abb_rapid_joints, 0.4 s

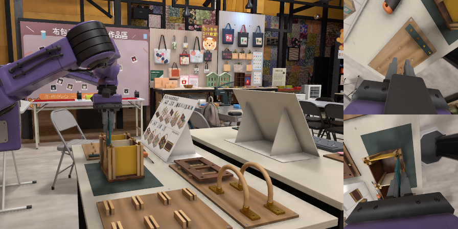R joints 121 36 71 117 -39 -96 19, 406 -86 173, 0 -1 -100, -99 11 0, 7. L joints 122 52 53 104 -47 -90 9, 503 254 118, 0 0 -100, -88 -48 0, 22. Torso joints 684. Base. Camera 143 -1082 363, 46 88 -14, 89 -46 0
T_ROB_R: MoveAbsJ [121.0,36.1,70.7,116.7,-38.9,-95.9,19.5], vmax, fine, tool0;
T_ROB_R: g_MoveTo 7.3;
T_ROB_L: MoveAbsJ [122.4,51.8,52.7,104.1,-47.0,-89.5,8.9], vmax, fine, tool0;
T_ROB_L: g_MoveTo 21.7;
Set_torso [684.1];
Set_base [0.0,0.0,0.0];

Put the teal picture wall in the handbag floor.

T_ROB_R: MoveAbsJ [119.9,36.1,70.3,117.0,-40.7,-94.9,19.5], vmax, fine, tool0;
T_ROB_R: g_MoveTo 0.3;
T_ROB_L: MoveAbsJ [122.4,51.8,52.7,104.0,-47.0,-89.5,8.9], vmax, fine, tool0;
